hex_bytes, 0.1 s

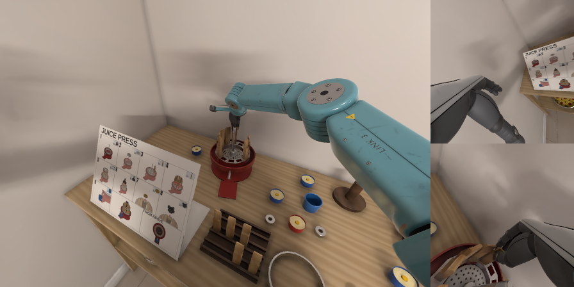R 83 406 643, 1 100 3, 22 -3 98, 6, tips 15 37 125, 21 57 126, 4 58 126. L -493 163 137, 0 100 0, 34 0 -94, 96, tips 15 12 123, 21 -106 124, 4 -106 125. Base. Head -20 37. Camera 1431, 0 60 80, 100 0 0

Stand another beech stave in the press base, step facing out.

800800800800800800EA67FF7E88057FC8188037FF81B804800800800800800800000800800800800800800800800800800800800800800
